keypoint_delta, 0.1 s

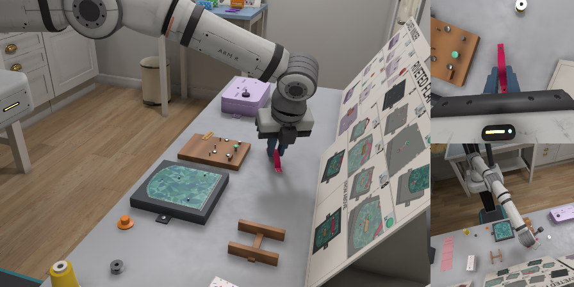R 146 435 741, -4 92 38, 99 -1 12, 14. Camera 472, 1 49 87, 100 -2 0

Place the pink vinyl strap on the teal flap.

R493469496513500504504499501
